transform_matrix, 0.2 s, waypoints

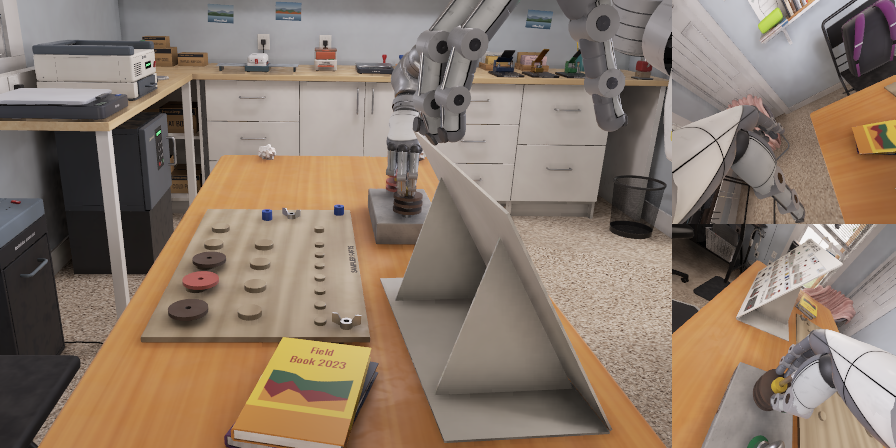R 385 -465 107, 0 0 -100, 50 87 0, 29, tips 15 27 134, 25 73 136, 7 73 136, -11 44 69. L 638 284 388, 0 0 -100, -100 0 0, 104, tips 9 10 133, 25 -112 135, 6 -113 135, -11 -113 131. Base. Camera 864 626 453, -27 -90 -34, -96 28 2
right matrix: -0.868 0.497 -0.003 0.385 0.497 0.868 -0.001 -0.465 0.002 -0.003 -1.000 0.107; gripper: 0.029; thumb: 0.015 0.027 0.134; index: 0.025 0.073 0.136; middle: 0.007 0.073 0.136; ring: -0.011 0.044 0.069
left matrix: 0.000 -1.000 -0.003 0.638 -1.000 0.000 0.000 0.284 0.000 0.003 -1.000 0.388; gripper: 0.104; thumb: 0.009 0.010 0.133; index: 0.025 -0.112 0.135; middle: 0.006 -0.113 0.135; ring: -0.011 -0.113 0.131
base: 0.000 0.000 0.000

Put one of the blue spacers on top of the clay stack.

right matrix: -0.868 0.497 -0.003 0.385 0.497 0.868 -0.001 -0.466 0.002 -0.003 -1.000 0.112; gripper: 0.028; thumb: 0.015 0.028 0.134; middle: 0.007 0.074 0.136; ring: -0.011 0.044 0.071
left matrix: 0.000 -1.000 -0.002 0.638 -1.000 -0.001 0.001 0.284 -0.001 0.002 -1.000 0.388
